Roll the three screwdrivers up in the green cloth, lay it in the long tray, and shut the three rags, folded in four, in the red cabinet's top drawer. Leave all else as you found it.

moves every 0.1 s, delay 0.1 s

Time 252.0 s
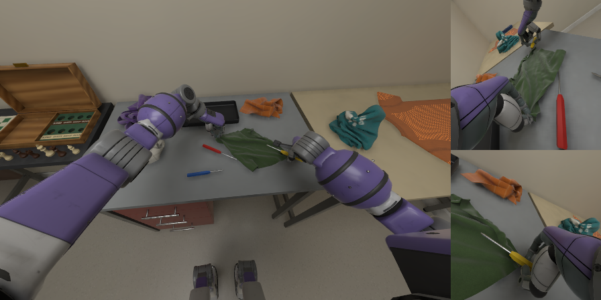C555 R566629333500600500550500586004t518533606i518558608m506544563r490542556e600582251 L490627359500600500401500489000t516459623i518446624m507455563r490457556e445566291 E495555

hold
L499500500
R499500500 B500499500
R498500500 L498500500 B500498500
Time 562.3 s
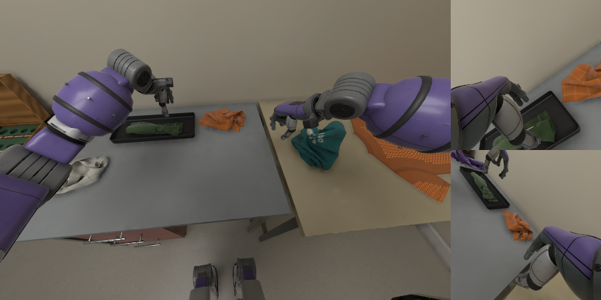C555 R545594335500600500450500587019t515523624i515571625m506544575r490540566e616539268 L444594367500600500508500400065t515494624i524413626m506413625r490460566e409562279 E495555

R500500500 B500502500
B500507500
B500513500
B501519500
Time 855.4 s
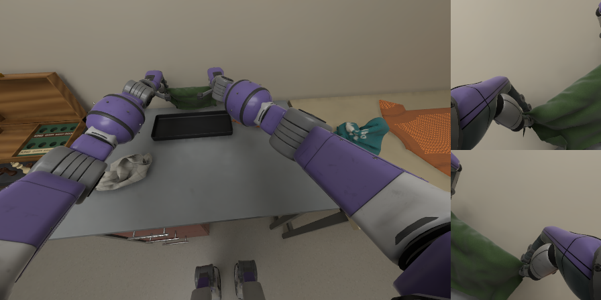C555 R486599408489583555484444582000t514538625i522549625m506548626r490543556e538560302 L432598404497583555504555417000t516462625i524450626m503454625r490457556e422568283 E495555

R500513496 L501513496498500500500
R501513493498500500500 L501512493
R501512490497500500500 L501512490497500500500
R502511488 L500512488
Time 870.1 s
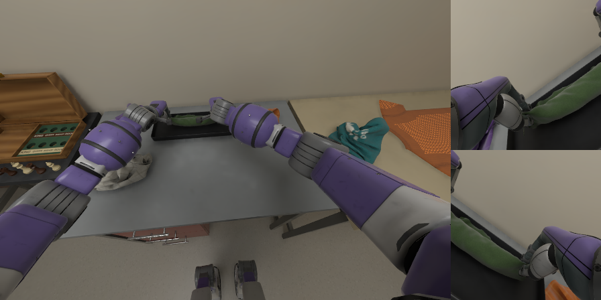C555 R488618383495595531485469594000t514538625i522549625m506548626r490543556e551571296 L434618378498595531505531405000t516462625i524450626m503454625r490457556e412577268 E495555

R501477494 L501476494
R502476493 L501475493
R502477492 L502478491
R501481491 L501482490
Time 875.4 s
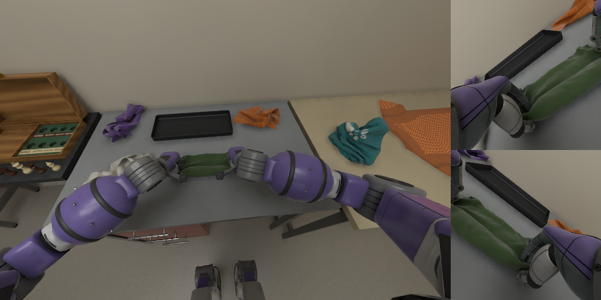C555 R508629320500600500485500599026t515526624i524567626m506566625r490540565e585581274 L454629316500600500505500400025t515474624i524433626m506433625r490459563e401584239 E495555

Lr500500501
Lt500499500
hold
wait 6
R501489500 L499490500
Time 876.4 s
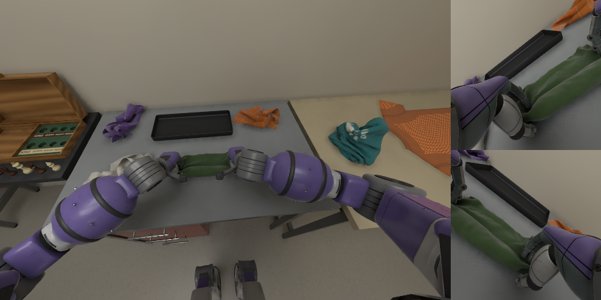C555 R508629320500600500485500599034t515522624i524571625m506571625r490540566e585581274 L454629316500600500505500400033t515477625i524429625m507429625r490460566e401584239 E495555

R503479500501499500500 L497479500500501500500
R504475501501496500500 L496475500500504500500
R505478502500492499500 L495478500500508500500
R504481503500488500500 L495481503500512500500
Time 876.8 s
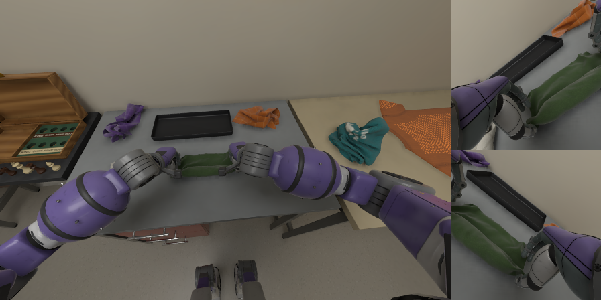C555 R509621321500600501481499598034t515522624i524571625m506571625r490540566e587579275 L453622316500600500501500400033t515477625i524429625m507429625r490460566e398582240 E495555

R504485505499486500500e515482506 L495485505500515500500
R503488506499485500500e513482506 L496488506500516500500
R502489508500485500500e512483505 L496489507500517500500
R502491508500485500500 L497492507500517499500
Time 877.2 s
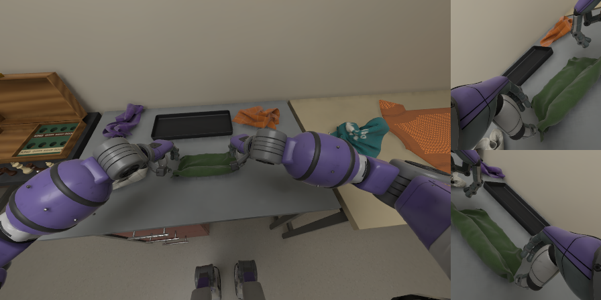C555 R511615323500600500461500592034t515522624i524571625m506571625r490540566e592572277 L451615318500600500479500402033t515477625i524429625m507429625r490460566e392575241 E495555

R502494508500485500500 L497494507500516499500
R501496507500485501500 L498496506500516500500
R500497506500485501500 L499497506500516500500
R499498506500484500500 L499498506500516500500
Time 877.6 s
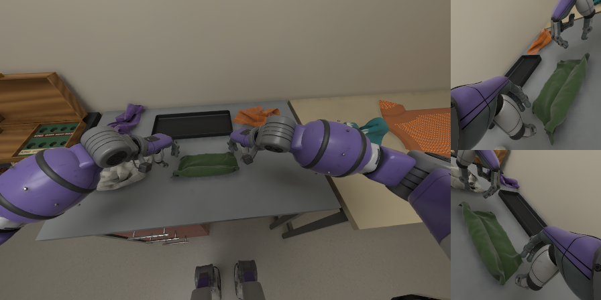C555 R511613326500600500441500581034t515522624i524571625m506571625r490540566e596566279 L450613321500600500456500410033t515477625i524429625m507429625r490460566e389569244 E495555

R499499506500484500500 L500498506500516500500
R499499505499484500500 L500499506500516500500
R499499505500484500500 L501499506500516499500
R498499506500484500500 L501499506500516499500
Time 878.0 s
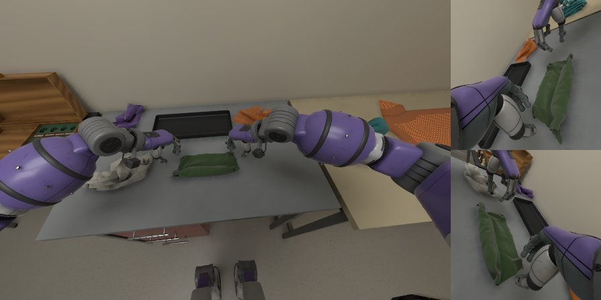C555 R511612328500600500424500565034t515522624i524571625m506571625r490540566e597562281 L450612323500600500436500423033t515477625i524429625m507429625r490460566e388566247 E495555

R498499506500484500500 L501499506500516500500
R497498506500484501500 L501499506500516500500
R497499506500484501500 L502499506500516500500
R497499506500484500500 L503499506500517500500
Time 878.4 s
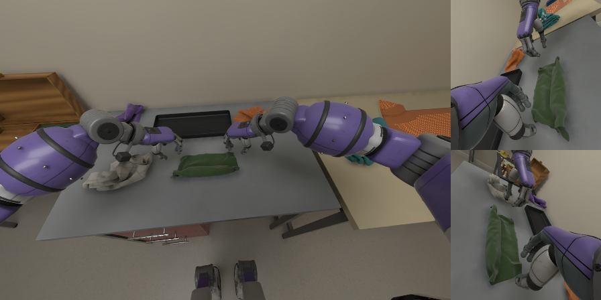C555 R510612331500600500411500545034t515522624i524571625m506571625r490540566e596559283 L451612326500600500420501441033t515477625i524429625m507429625r490460566e389565251 E495555

R496500505500484500500 L503500506500516500500
R496499504500487500500 L503500505500513500500
R498500503500491500500 L502500503500509500500
R499500501500495500500e497496504 L501499502500505500500
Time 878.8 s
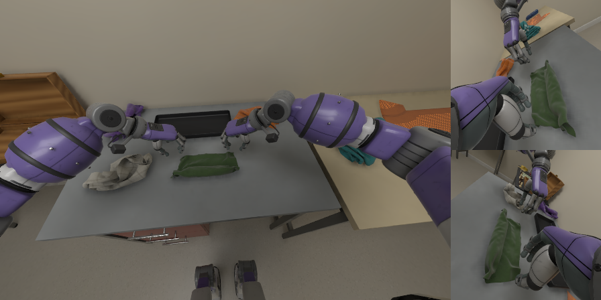C555 R508611333500600500403500526034t515522624i524571625m506571625r490540566e593558287 L452612328500600500409501459033t515477625i524429625m507429625r490460566e392566256 E495555

hold
L500500500
hold
hold
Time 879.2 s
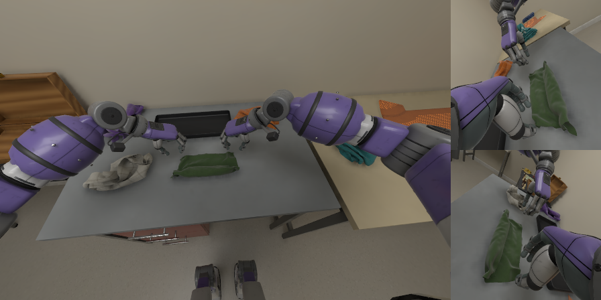C555 R508612333500600500403500523034t515522624i524571625m506571625r490540566e593557288 L452612328500600500408501462033t515477625i524429625m507429625r490460566e393566258 E495555

hold
R494508503500498500500 L506508503500502500500
R488516505500495500500 L512516507500504500500
R484523506500493500500 L517523509500507500500
R485526507500492500500 L517526510500508501500
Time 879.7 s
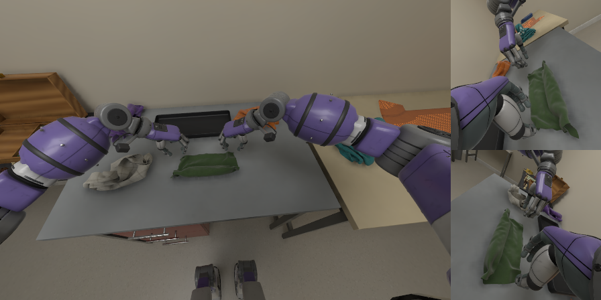C555 R506615334500600500402500519034t515522624i524571625m506571625r490540566e590559289 L455615330501600500407501464033t515477625i524429625m507429625r490460566e395568260 E495555

R489526504500493500500 L513526507500507501500
R494522502500495500500 L507522503500505500500
R497520500 L503520500
R499518500 L501518500e503504501
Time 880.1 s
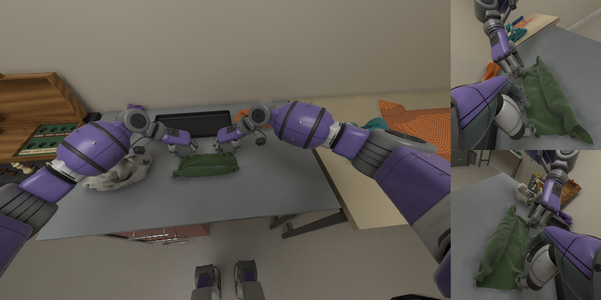C555 R501625336500600500400500510034t515522624i524571625m506571625r490540566e582564291 L460625332500600500404500474033t515477625i524429625m507429625r490460566e402572264 E495555

R500514500 L500514500
R500509500 L500509500
L500504500
R500503500
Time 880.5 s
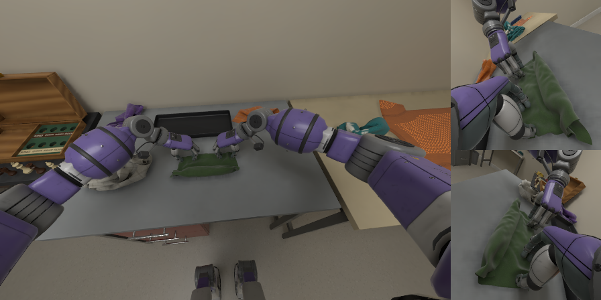C555 R501631336500600500400500509034t515522625i524571625m506571625r490540566e580567290 L460631332500600500403500474033t515477625i524429625m507429625r490460566e404573264 E495555

Rt500501500
hold
Rt500505500i500499500m500497500 Lt500496500i500502500m500503500
R500502500t500506500i500496500m500495500 L501503500t500494500i500504500m500505500
R499502500m500495500 L502503500i500504500m500505500
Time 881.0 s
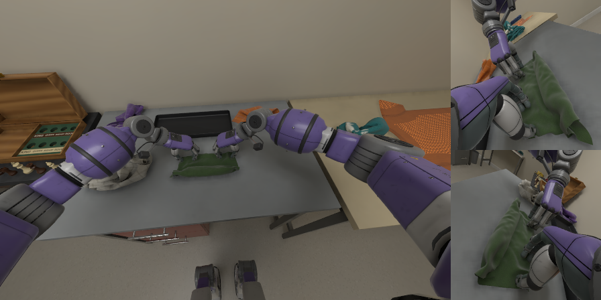C555 R501631336500600500400500509033t515522625i524571625m506570625r490540566e580567291 L460631333500600500403500474032t515477625i524430625m507429625r490460566e404573265 E495555

R498503500t500506500i500496500m500495500 Lt500494500i500504500m500505500
R498503500t500505500i500496500m500495500 L502503500t501494500i500504500m500505500
R498503500t500506500m500495500 L503503500t501494499i500504500m500505500
R498503500t500506499i500496500m500495500 L503503500t501493499i500504500m500505500
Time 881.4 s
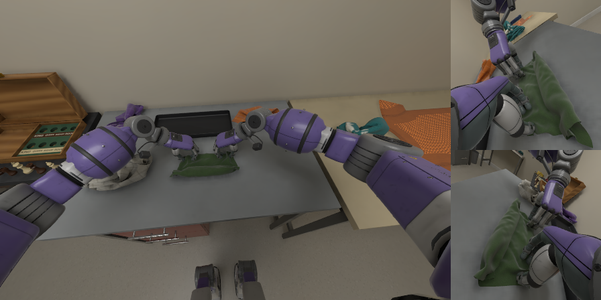C555 R500631336500600500400500509023t515527625i524566625m506563625r490540566e579567291 L461631333500600500403500474021t514472625i524435625m507436625r490460566e404574265 E495555

R498503500t500507499i500496500m500495500 L503503500i500505500m500505500
R498503500i500496501m500495500 Li500505500m500505500
R498502500t501504500i500496500m500495500 L502503499t500496500i500505500m500505500
R498502500t501504500i500495500m500495500 L503503499i500505500m500506500
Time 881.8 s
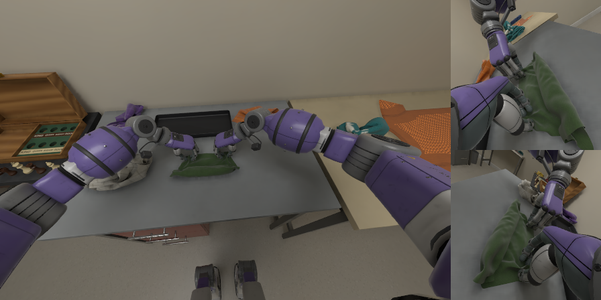C555 R499631336500600500400500509011t514533624i524561625m506557625r490540566e579567291 L462631333500600500403500474010t515467624i524441625m507442626r490460566e404574265 E495555

Rt500504500i500495500m500495500 L503503500t500496500i500505500m500506500
R499502499t500504500i500495500m500495500 L503503500t500496500i500505500m499506500
Rt500504500i500495500m500495500 Lt500495500i500505500m499506499
Rt500504500i500494500m500495500 Lt500495500i500505499m500505499
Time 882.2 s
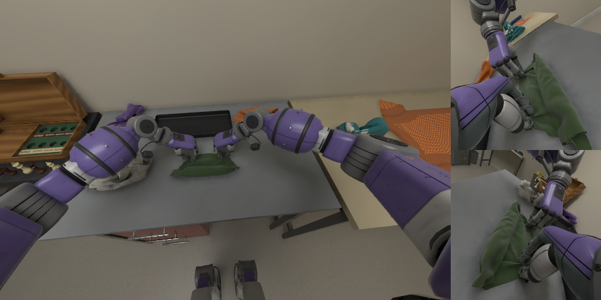C555 R498631336499600500400499509001t515537624i524555626m506552626r490540566e578567291 L463631333500600500403500474001t515463624i524447626m507448626r490460566e405574265 E495555

R501503500t500506500i499494499m500499500 Lt501494500i499505499
Rt500507499i499494498 Lt501492498m500505498
Rt501509497m499494498 Lt502482493i497508497m498511495r500500498
Rt502518493i497492497m499489495r500500498 Lt503473488i496512495m497515492r500500497
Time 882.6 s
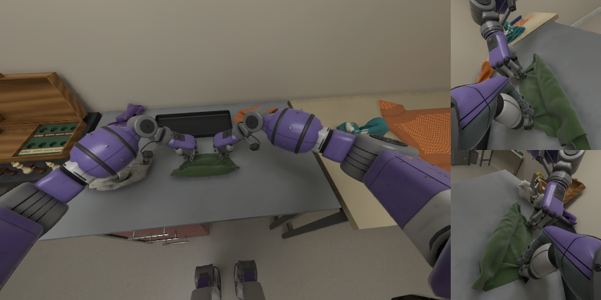C555 R498631336499600500400499509000t515538626i524550625m507551626r490540566e578567291 L463631333500600500403500474000t515462625i524451625m507450627r490460566e405574266 E495555

Rt503527488i496488495m498485492r500500497 Lt503473488i496511495m498516491r500500497
R501503500500500499500t503529487i496488495m497485492r500500497 Lr500500497
Rr500500497 Li497511495r500500497
Rt503529487r500500497 Li500513494r500500497
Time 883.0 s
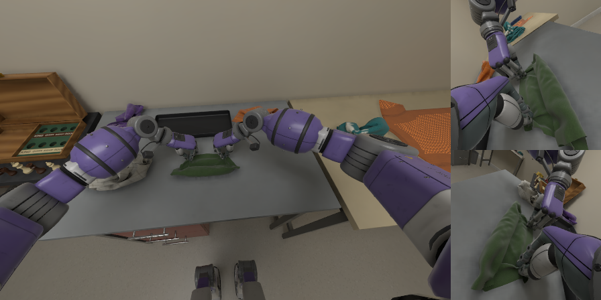C555 R498631336499600500400499509000t516538625i526547625m507549626r490540563e578567291 L463631333500600500403500474000t514459624i519452625m506452626r490460562e405574265 E495555

Rr500500497 Lr500500497
Rr500500497 Lr500499497
Rt502530487r500501497
Lr500499498
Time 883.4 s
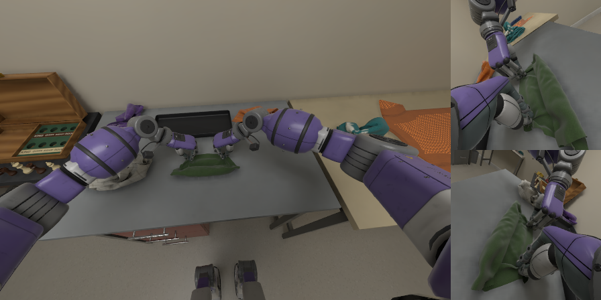C555 R498631336500600501400500509000t516538625i526547625m508549626r490541559e578567291 L463631333500600500403500474000t514458624i521453625m506452626r490459558e405574265 E495555

R502499498502500500500r500501498 L498499498503500501500r500499499
R502495496506500500500r500501498 L498495496506500501500r500499499
R502490494509500501500r500501499 L499490493509500501500r500499499
R502487492511500501500r500501499e518493494 L500487492511500501500
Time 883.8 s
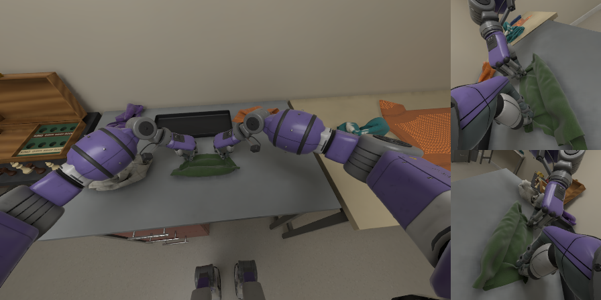C555 R498630335500600505400499509000t516539625i526547625m508549626r490542556e580567290 L463630332499600505403501474000t514458624i521453625m506452626r490458556e403574263 E495555

R502487490513500501500 L500487490513500501500m499513492
R502487489515500501500 L500487489515500501500
R502490487515500501500 L500489487515500501500
R502491486515500502500 L501492486515500501500t501494498i501504498m500500499
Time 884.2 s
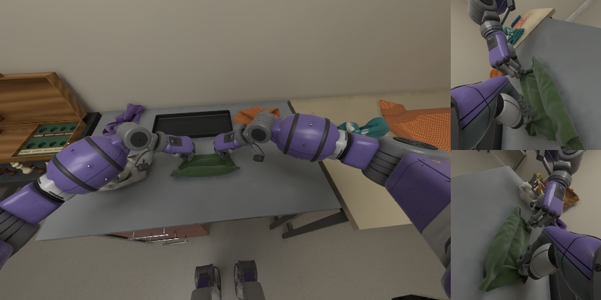C555 R499624332498597523400496509000t516539625i526547625m508549626r490543555e588565286 L463624329498597523403504474000t515456624i522451625m506456624r490457556e396573255 E495555

R502493487515500502500 L501494486515500501500i501503499m500498499r500501502
R502495487516500501500 L500495487516500501500t501492497i500505498m500499498r500501503
R502497487516500501500 L500497487516500502500t501488495i498507497m500503497r500500501
R502498488515500501500 L500498487515500502500t500492497i498506498m500502499r500499498
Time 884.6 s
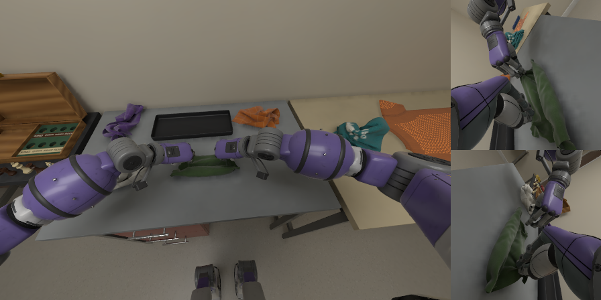C555 R500621327496589545401492507000t516539625i526547625m508549626r490543555e594569279 L463620324496589545403508476000t516455623i524449626m506453624r490458557e391572245 E495555

R502500490512500501500 L500499489512500501500t500499499i499502499m500498501
R501500493509500501500 L501500492508501500500t500501499i499502499r500500499
R501500496 L501500497505500500500r500501502
R500500499502500500500 L500501499r500501503
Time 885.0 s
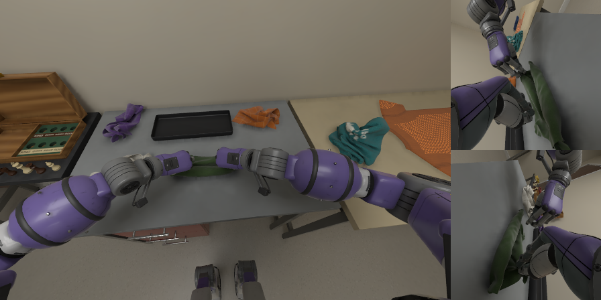C555 R500619323495580560401489506000t516539625i526547625m508549626r490543555e596574271 L463619320495580560403511478000t516456623i525449626m506452624r490457556e390573236 E495555

R500501500 L500501500500500500500m499498501r500501503
Lr500500502
hold
Lr500500501
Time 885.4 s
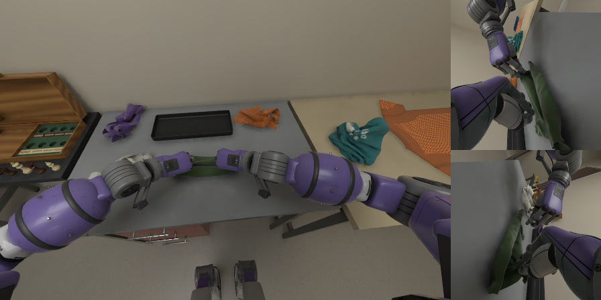C555 R500619323495579561401489505000t516539625i526547625m508549626r490543555e597574270 L463619320495579561403511478000t516457623i524449625m505452624r490458559e390573235 E495555

hold
Li500501500
L500500503497500500500t500503501i500498501m500496501r500501501
L500499506492500500500t500512501i501489501m500488501r500501504
L499500510487500499500t500519501i500483500m500485501r500501505
L499501513484500498500t500517500i501484499m501484500r500500505
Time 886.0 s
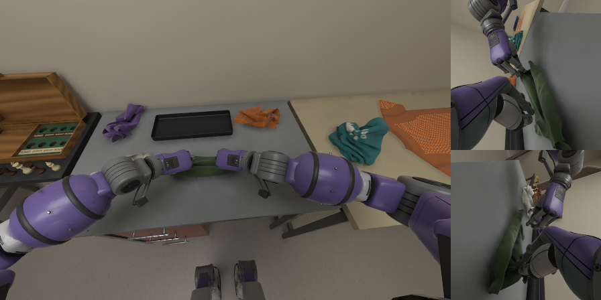C555 R500619323495579561401489505000t516539625i526547625m508549626r490543555e597574270 L463619321495582557403510477000t516461623i525446627m505446625r490459562e390573238 E495555

L500502514483500498500t500510500i499489499m501489500
L500503514482500499500r500500501
L500504514482500499500t500501501i499499500
L500505513482500498500t499500501m501500500
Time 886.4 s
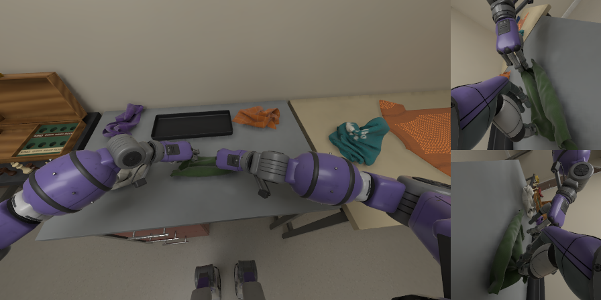C555 R500619323495579561401489506000t516539625i526547625m508549626r490543555e597574270 L463621326497593536403506475032t516477624i524429625m506430625r490459566e392571249 E495555

L500506513482500498500
L499508513483500499500
L500509511486500499500
L500508507490500499500
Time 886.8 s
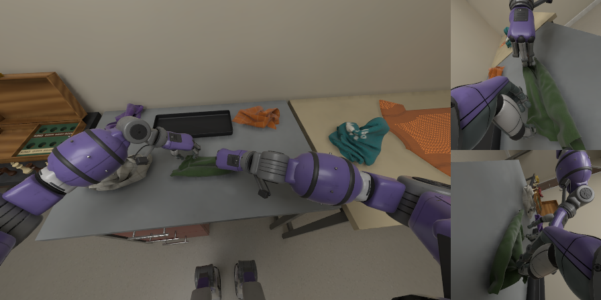C555 R500619323495579561401489506000t516539625i526547625m508549626r490543555e597574270 L463624330499599510403502474032t515477625i524430626m506430625r490460566e399571261 E495555

L500504504494500499500
hold
L500500500
hold
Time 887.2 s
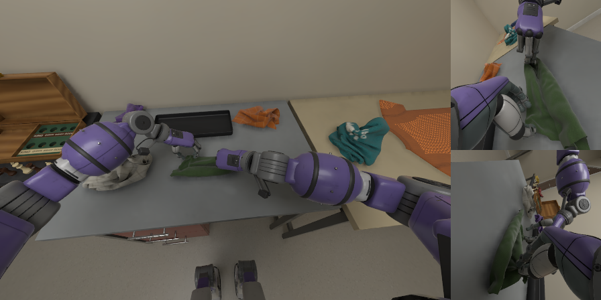C555 R500620323495579561401489505000t516539625i526547625m508549626r490543555e597574270 L463626332500600500403500475032t515477625i524430626m507430625r490460566e403572265 E495555

hold
L500504500
L501508500
L501510500
L501509500
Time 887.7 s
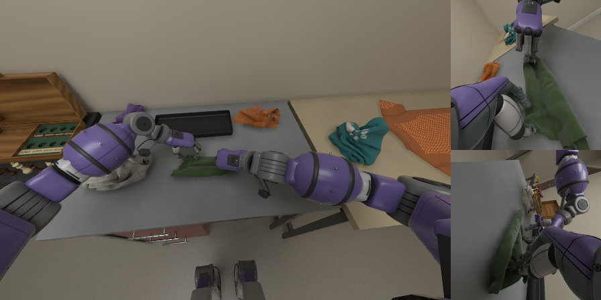C555 R500620323495579561401489505000t516539625i526547625m508549626r490543555e597574270 L463627332500600500403500474032t515477625i524430626m507430625r490460566e403572265 E495555

L501508500
L501508500
L500505500
hold
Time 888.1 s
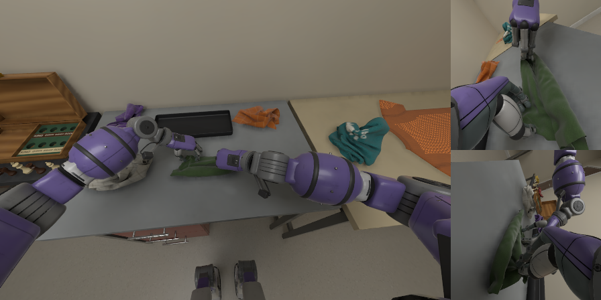C555 R500619323495579561401489505000t516539625i526547625m508549626r490543555e597574270 L464631332500600500403501474032t515477625i524430626m507430625r490460566e404574265 E495555

hold
Lt500497500i500504500m500503500
Lt500495500i500506500m500505500
Li500506500m500505500
Rt502529487 Lt500494500i499507500m500505500
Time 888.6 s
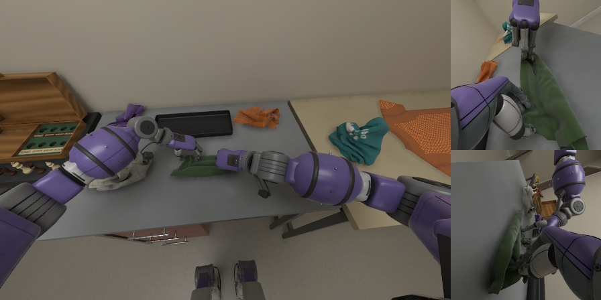C555 R500620323495579561401489505000t516539625i526547625m508549626r490543555e597575270 L464631332500600500403500474028t515476625i524432626m507432625r490460566e404574265 E495555

Lt500495500i499507500m500505500
Lt500495500i499508499m500506500
Lt500495500i500509499m500506500
Lt500495500i500508499m500506500
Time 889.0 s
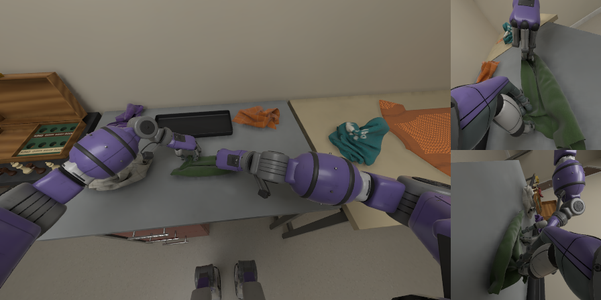C555 R500620323495579561401489505000t516540625i526547625m508550627r490543555e596575270 L464631332501600501403501474017t515470625i524438626m507439626r490460566e404574265 E495555

Lt500494500i500506500m500506500
Lt500494500i500506500m500506500
Lt500494499i500506499m500506499
Lt500493499i500507498m500507499
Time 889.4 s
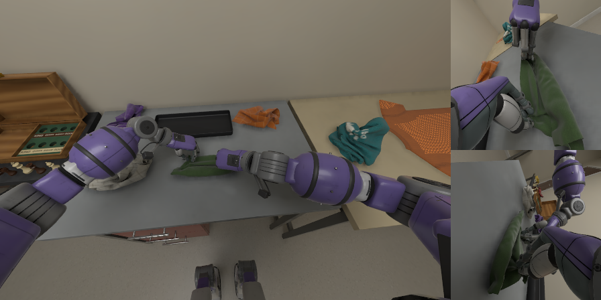C555 R500620323495579561401489505000t516540625i526547625m508550627r490543555e597574270 L464631332500600501403500474004t515465625i524447626m507446626r490460566e404574265 E495555

Lt500494500m500506500
Lt500495500m499505500
Lt500493499i499501500m499501499
Lt500492499
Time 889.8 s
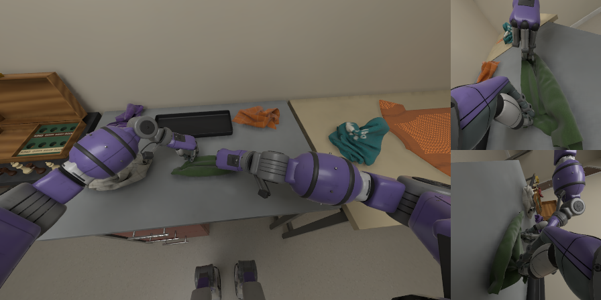C555 R500620323495579561401489505000t516540625i526547625m508550627r490543555e597575270 L464630332501600501403501474000t515461625i525452625m507450627r490460566e404574265 E495555

Lt501492498m500505498
L499504500t502482493i497506497m499512495r500500498
Lt503473487i496511495m498517492r500500497
Lt503469484i496512494m497517490r500500497
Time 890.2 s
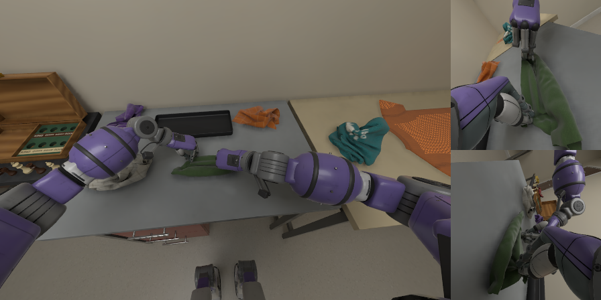C555 R500620323495579561401489505000t516540625i526547625m508550627r490543555e597574270 L464630332501600501403501474000t515459625i523453625m507450627r490460566e404574265 E495555

L498504499499500501500t503472486r500500497
Lr500500497
Lr500500497
Lr500500497
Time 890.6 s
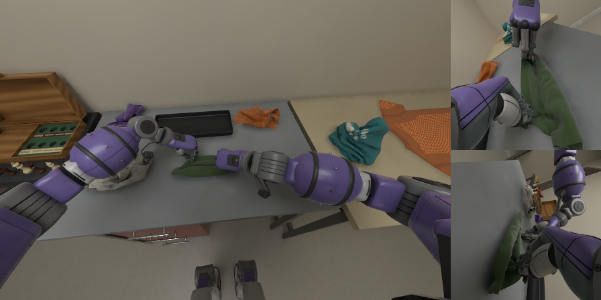C555 R500620323495579561401489505000t516540625i526547625m508550627r490543555e596574270 L464630332500600500403500475000t514455624i522452625m506451626r490460561e405574265 E495555

Lr500499497
Lr500499497
hold
Lr500499498
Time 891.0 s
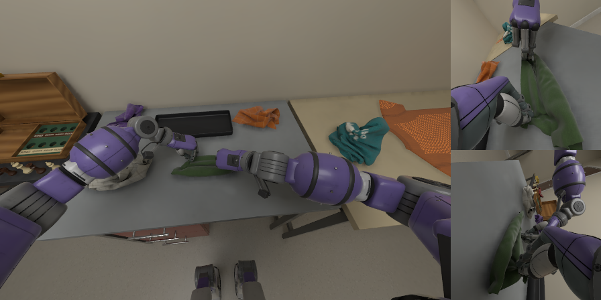C555 R500620323495579561401489505000t516540625i526547625m508550627r490543555e596574270 L464630332500600500403500475000t514455624i522452625m506451626r490459557e405574265 E495555

hold
Lr499499499
hold
Lr500499500
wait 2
L498502499501500500500
L498500498502500501500
L498496497503500501500
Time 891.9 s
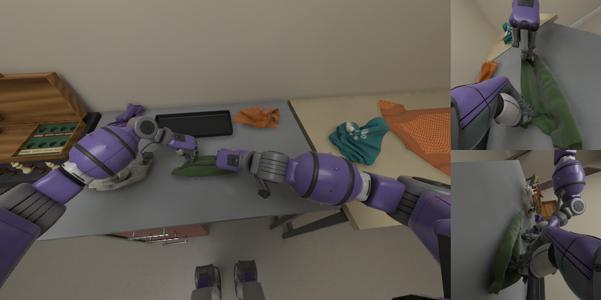C555 R500620323495579561401489505000t516540625i526547625m508550627r490543555e597574270 L464630332500600501403501475000t514455624i522452625m506451626r490457556e404574265 E495555

L499493496504500500500
L499492496505499500500
L500492496504500500500
L500493497503500501500
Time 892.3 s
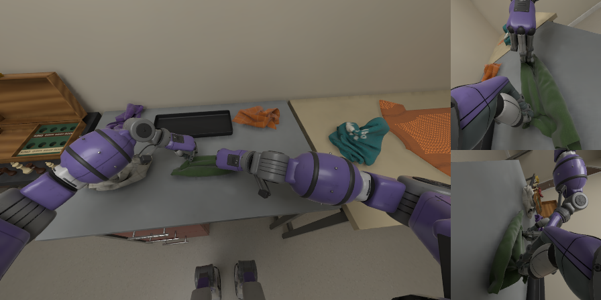C555 R500619323495579561401489505000t516540625i526547625m508550627r490543555e597574270 L463628331500600507403502474000t514455624i522452625m506451626r490457556e401573262 E495555

L500495499503500500500
L500498499
L500500500500500500500
hold
